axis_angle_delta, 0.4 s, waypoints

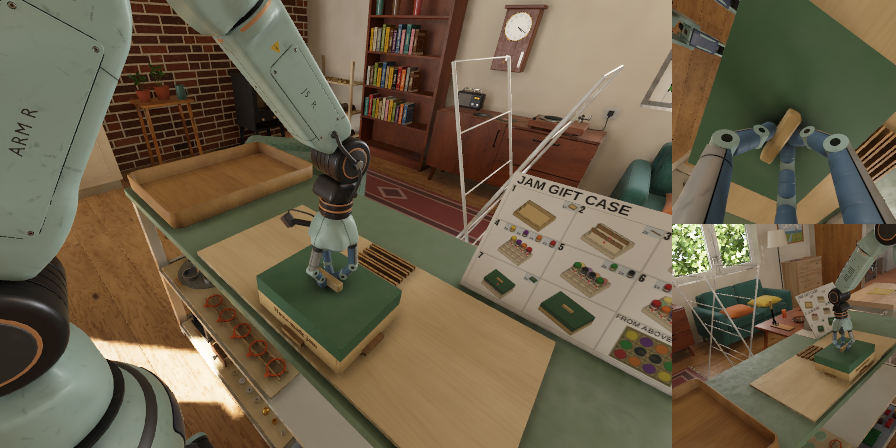R 392 -64 108, -7 -1 -100, 100 0 -7, 10, tips 0 -18 147, 6 9 143, -6 9 143. Base. Camera 60 -373 533, 62 56 -55, 68 -73 4

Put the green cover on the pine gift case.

position: 0.0 0.0 0.0; rotation: -0.13 -0.99 0.08 0.1; gripper: 2.2; thumb: 0.0 -0.8 0.0; index: 0.9 0.4 0.1; middle: -0.8 0.4 0.1
